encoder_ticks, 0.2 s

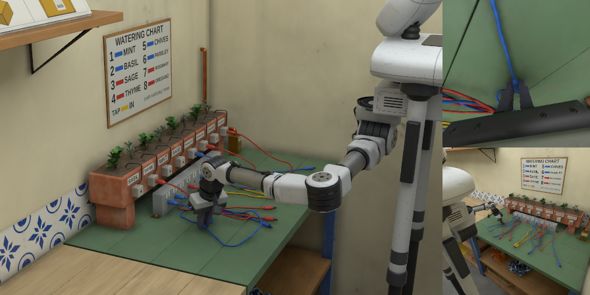R joints -86 81 95 104 -86 -69 18, 713 225 17, 27 -20 -94, 58 82 -1, 13. Torso joints 607. Base. Camera -127 1947 928, 39 -86 -33, -91 -41 1
1070,2967,3125,3230,1066,1264,2251,13,607,0,0,2048

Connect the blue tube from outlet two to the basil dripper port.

1071,3007,3130,3240,1050,1232,2238,0,608,0,0,2048
